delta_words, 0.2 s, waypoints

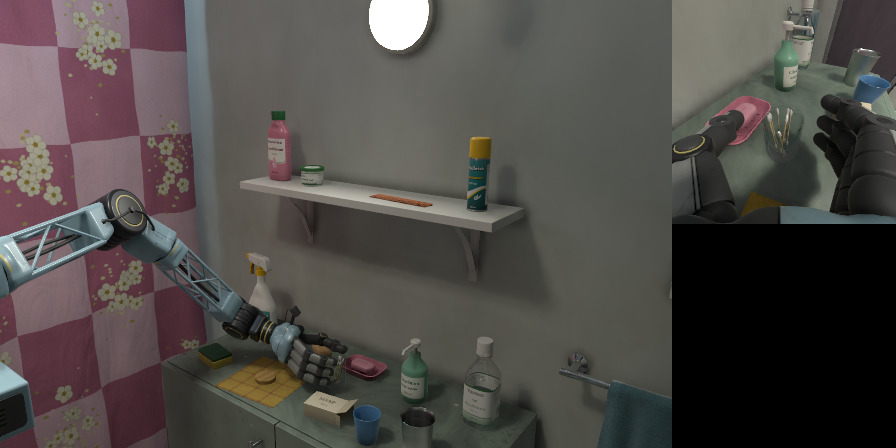R -14 730 1365, 92 29 -28, -29 1 -96, 101, tips 0 -67 176, 30 56 178, 0 57 178, -30 57 178. Camera 805, 0 25 97, 100 1 0

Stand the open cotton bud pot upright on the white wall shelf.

R left 1 down 14 tipaway 0 close 14t500509500i500494500m500495500r500495500
